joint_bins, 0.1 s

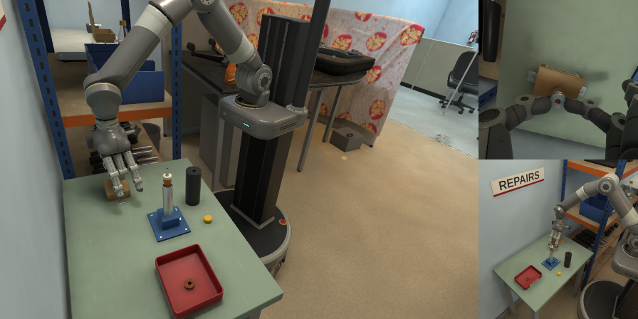R joints 4 39 0 98 -13 49 -107, 630 -40 73, 0 0 -100, 0 100 0, 17, tips 0 -22 158, 30 106 171, 0 18 160, -30 104 171. Torso joints 694. Camera 905 732 639, -64 -56 -53, -71 69 12

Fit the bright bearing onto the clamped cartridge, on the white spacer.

127 123 128 128 126 133 128 4 128 128 128 128 127 129 128 127 128 128 127 129 128
